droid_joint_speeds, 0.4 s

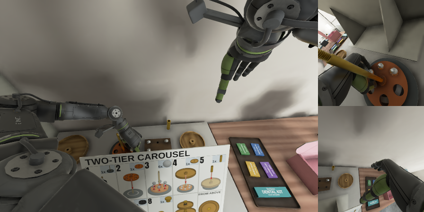R joints 115 14 -76 102 -99 103 -95, 426 23 443, 0 0 -100, 100 0 0, 96, tips 15 -12 123, 21 106 124, 4 106 125, -13 107 122, -28 104 102. L joints 52 78 -88 106 115 -52 -84, 290 303 27, -9 1 -100, 7 100 0, 8, tips 18 -30 107, 18 -62 108, 7 -45 63, -10 -43 56, -22 -41 51. Torso joints 465. Base. Camera 95 42 641, 63 34 -70, 48 -88 0

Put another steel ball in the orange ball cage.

[0.00, 0.00, 0.00, 0.00, 0.00, 0.00, 0.00, 0.00, 0.000, 0.000, 0.000, 0.000, 0.000, 0.000, 0.000, 0.000, 0.000, 0.000, 0.000, 0.000, 0.000, 0.000, 0.000, 0.12, 0.06, 0.10, 0.14, -0.01, -0.05, 0.34, 0.78, -0.003, 0.019, -0.001, -0.003, -0.020, -0.002, 0.000, 0.005, 0.018, 0.001, 0.001, 0.009, -0.001, 0.002, 0.007, 0.000, 0.000, 0.000, 0.000]
